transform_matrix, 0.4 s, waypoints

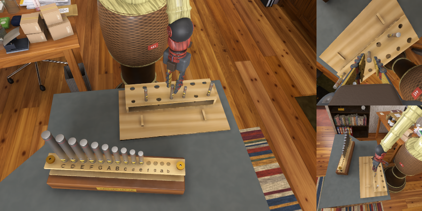R 517 -86 140, -1 0 -100, -89 -46 1, 28. Camera 1012 -478 860, -49 32 -81, 52 85 2
matrix: 0.455 -0.890 -0.007 0.517 -0.890 -0.455 -0.003 -0.086 -0.001 0.008 -1.000 0.140; gripper: 0.028

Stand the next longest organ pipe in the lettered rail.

matrix: 0.455 -0.890 0.001 0.516 -0.890 -0.455 -0.003 -0.085 0.003 0.001 -1.000 0.140; gripper: 0.000
